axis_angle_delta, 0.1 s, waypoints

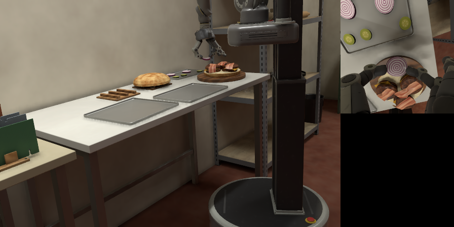R 312 -482 957, 1 0 -100, -81 -58 -1, 45, tips 0 -37 158, 30 116 163, 0 31 160, -30 116 164. Base. Camera 135 1706 1252, 18 -94 -28, -98 -17 -8

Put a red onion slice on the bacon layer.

position: -7.9 3.7 2.9; rotation: 0.02 0.11 0.99 6.2; gripper: 4.1; thumb: 0.0 0.2 0.0; index: 0.0 0.0 0.0; middle: 0.0 -0.2 0.0; ring: 0.0 0.3 -0.3
base: 0.0 0.0 0.0
